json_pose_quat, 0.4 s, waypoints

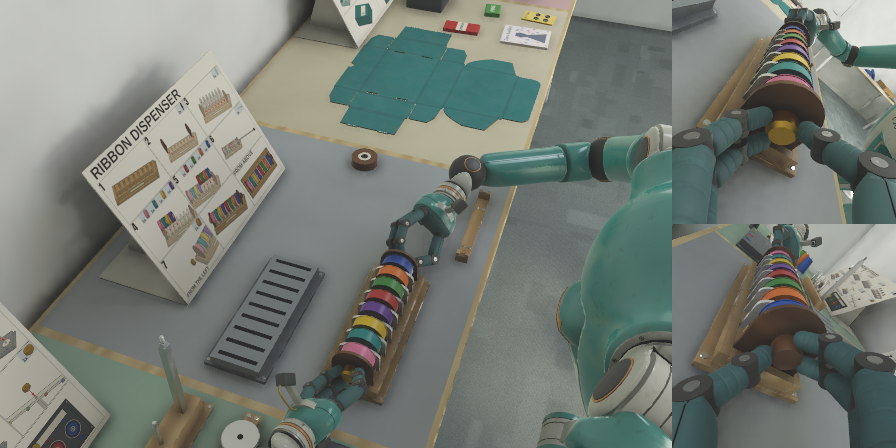R 456 -107 832, 23 95 -19, 72 -4 69, 15, tips 0 -16 145, 12 15 146, -12 17 146. L 459 174 836, -13 -95 -28, -80 -6 60, 19, tips 0 19 145, 12 -17 146, -12 -18 146. Base. Camera 236 762 1750, 28 -68 -68, -93 -37 -1
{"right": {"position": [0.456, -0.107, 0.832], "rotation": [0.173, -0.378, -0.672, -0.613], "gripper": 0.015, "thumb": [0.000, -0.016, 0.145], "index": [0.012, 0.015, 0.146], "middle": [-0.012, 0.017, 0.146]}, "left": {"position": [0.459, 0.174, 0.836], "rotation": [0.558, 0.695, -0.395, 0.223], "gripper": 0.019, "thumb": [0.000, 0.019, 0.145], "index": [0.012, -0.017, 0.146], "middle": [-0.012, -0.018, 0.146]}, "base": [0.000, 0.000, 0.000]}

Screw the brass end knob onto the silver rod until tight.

{"right": {"position": [0.458, -0.107, 0.834], "rotation": [0.360, -0.536, -0.593, -0.480], "gripper": 0.000, "thumb": [0.000, 0.003, 0.135], "index": [0.012, 0.002, 0.141], "middle": [-0.012, -0.001, 0.138]}, "left": {"position": [0.457, 0.174, 0.835], "rotation": [0.448, 0.620, -0.517, 0.385], "gripper": 0.003, "thumb": [0.000, -0.003, 0.135], "index": [0.012, -0.003, 0.141], "middle": [-0.012, -0.002, 0.140]}}
